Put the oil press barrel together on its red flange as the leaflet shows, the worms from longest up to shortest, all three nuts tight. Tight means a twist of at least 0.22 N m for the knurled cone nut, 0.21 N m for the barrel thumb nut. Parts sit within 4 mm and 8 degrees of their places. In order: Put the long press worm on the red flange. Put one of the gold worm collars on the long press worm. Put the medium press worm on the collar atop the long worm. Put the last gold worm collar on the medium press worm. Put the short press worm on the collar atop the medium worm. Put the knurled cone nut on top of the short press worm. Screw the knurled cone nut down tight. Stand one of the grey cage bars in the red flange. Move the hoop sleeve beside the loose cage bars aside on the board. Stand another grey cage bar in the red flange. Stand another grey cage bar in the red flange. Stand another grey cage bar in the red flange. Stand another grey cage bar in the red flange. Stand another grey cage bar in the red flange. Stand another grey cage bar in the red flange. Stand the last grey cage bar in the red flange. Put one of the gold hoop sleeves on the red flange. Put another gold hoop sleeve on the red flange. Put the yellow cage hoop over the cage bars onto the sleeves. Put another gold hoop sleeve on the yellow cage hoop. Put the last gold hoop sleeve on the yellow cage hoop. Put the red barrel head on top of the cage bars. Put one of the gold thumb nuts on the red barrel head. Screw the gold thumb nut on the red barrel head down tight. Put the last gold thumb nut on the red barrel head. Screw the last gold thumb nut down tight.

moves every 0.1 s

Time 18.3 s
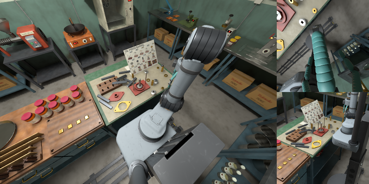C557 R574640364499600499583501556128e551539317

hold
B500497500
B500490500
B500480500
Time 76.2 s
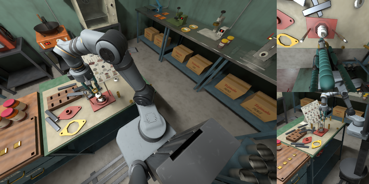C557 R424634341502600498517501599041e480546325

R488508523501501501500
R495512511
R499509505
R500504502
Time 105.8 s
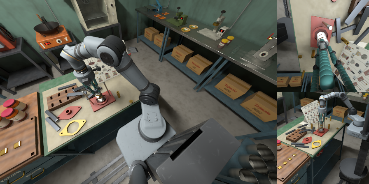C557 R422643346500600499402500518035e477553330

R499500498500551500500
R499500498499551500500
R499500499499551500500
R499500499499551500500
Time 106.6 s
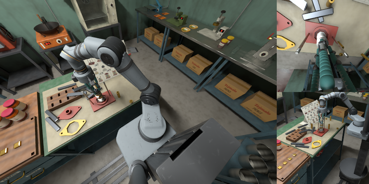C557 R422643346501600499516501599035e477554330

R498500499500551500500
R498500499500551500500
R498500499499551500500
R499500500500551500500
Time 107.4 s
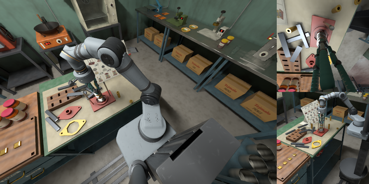C557 R422643345501600499599499487035e477554330

R499500500500551500500
R499500500500551500500
R499500500500551500500
R500500500500551500500
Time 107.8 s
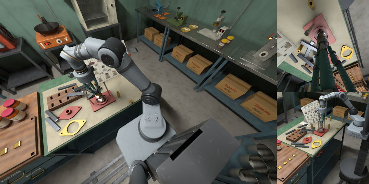C557 R422643345501600499562499421035e477555331

R500500500500551500500
R500500500500552500500
R500500500500552500500e500505501
R500500500500550500500
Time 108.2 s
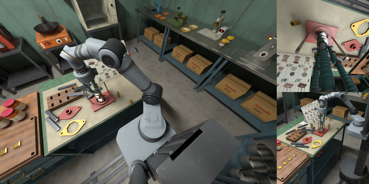C557 R422643345501600499490499401035e477555331

R500500499500542500500
R500500499500533500500
R500500499500519500500
hold
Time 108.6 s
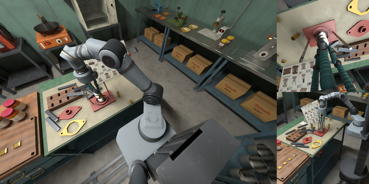C557 R422643345501600499451500413035e477556331

hold
R500500499500500500514
R500500499500500500511
hold
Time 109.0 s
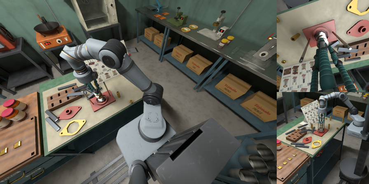C557 R422643345501600499451500413046e477556331

hold
hold
R500500501500498500500
R500500500500495500500
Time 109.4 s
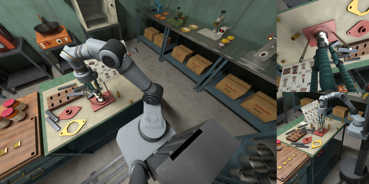C557 R422643345501600499452500412046e477556331

R500500500500485500500
R500500500500473500500
R500499500500461500500
R500500500500452500500
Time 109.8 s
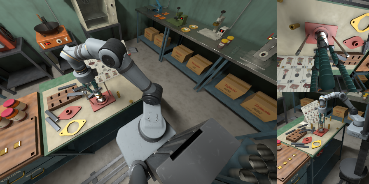C557 R422643345501600499497499400046e477555331

R500500500500449500500
R500500500500448500500
R500500500500448500500
R500500500500448500500
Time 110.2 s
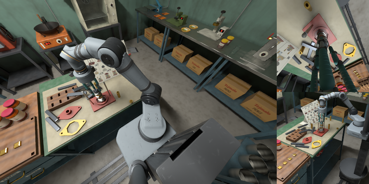C557 R422643345501600499561499421046e477554331

R500500500500448500500
R500500501500448500500e500503501
R500500500500449500500
R500500500500449500500
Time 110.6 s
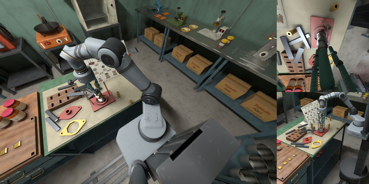C557 R422643345501600499600499497046e477555331

R500500500500448500500
R500500500500448500500
R500500500500448500500
R500500500500448500500
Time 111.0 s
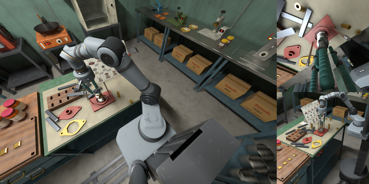C557 R422643345500600499573500568046e477554330

R500500500500448500500
R500500500500449500500
R500500500500449500500
R500500500500448500500
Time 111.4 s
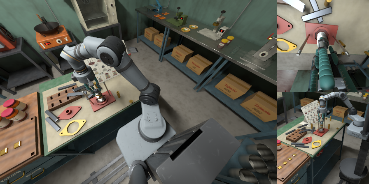C557 R422643345500600499504501600046e477553330

R500500500500448500500
R500500500500448500500e500503501
R500500500500448500500
R500500500500448500500
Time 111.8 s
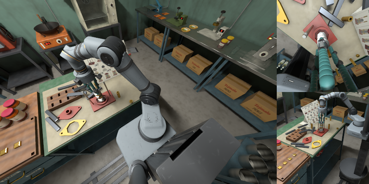C557 R422643345500600499440501580046e477553330

R500500500500448500500
R500500500500449500500
R500500500501449500500
R500500500501448500500
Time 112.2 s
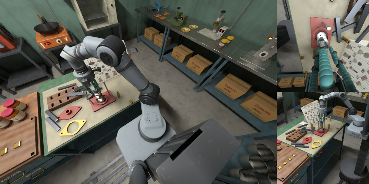C557 R422643345500600499400500505046e477553330

R500500500500448500500
R500500500500450500500
R500500500500457500500
R500500500500467500500
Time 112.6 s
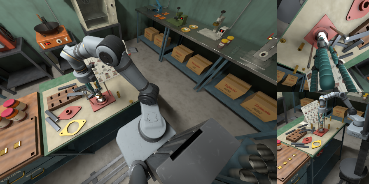C557 R422643345500600499420500440046e476552330

R500500500500481500500
hold
hold
R500500500500501500480
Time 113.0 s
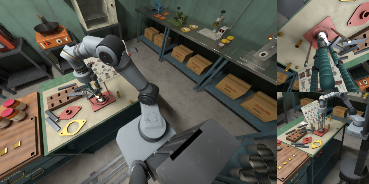C557 R422643345500600499427499432046e476552330

hold
R500500500500500500500
hold
hold
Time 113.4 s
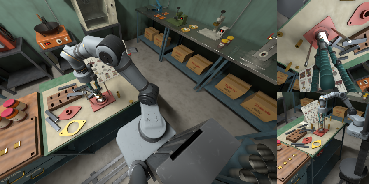C557 R422643345501600499427500432036e476552330

hold
hold
hold
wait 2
R499500499500513500500
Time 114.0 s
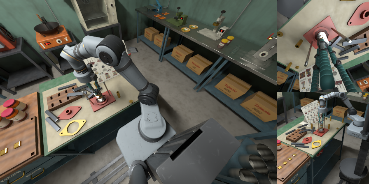C557 R422643346501600499427500432035e476552330

R499500499500528500500e501502500
R499500499500540500500
R499500499500548500500
R499500499500552500500
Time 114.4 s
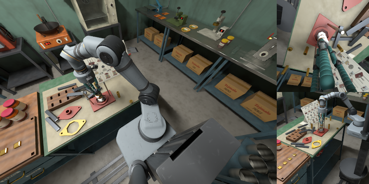C557 R422643345500600499402500481035e476552330

R499500499500552500500
R499500499500552500500e500502500
R499500500500552500500
R499500500500553500500
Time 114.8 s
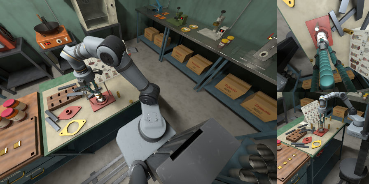C557 R422643345500600499417501556035e477553330

R499500500500553500500
R499500500500552500500
R499500500499552500500
R499500500499553500500e501504502
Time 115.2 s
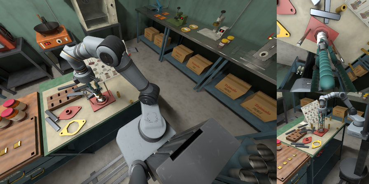C557 R422643345500600499471501596035e476552330

R499500500500553500500
R500500500500552500500
R500500500499552500500
R500500500499552500500
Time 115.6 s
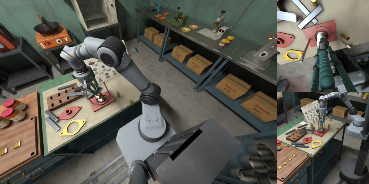C557 R422643346501600499556500583035e477554330

R500500500500553500500
R500500499500553500500
R500500499500552500500
R500500499499552500500e502503501
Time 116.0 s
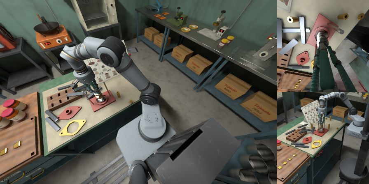C557 R422643345501600499598499518035e477554330

R500500499500552500500
R500500499500552500500
R500500499500553500500
R500500499500553500500
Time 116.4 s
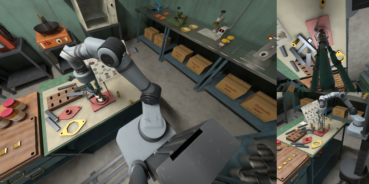C557 R422643346501600499582499443035e477554330

R500500499500552500500
R500500499500552500500e500505501
R499500499500553500500
R499500499500553500500
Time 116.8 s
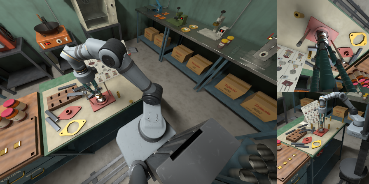C557 R422643346501600499517499401035e477556331

R499500499500551500500
R499500499500543500500
R499500499500533500500
R499500499500519500500
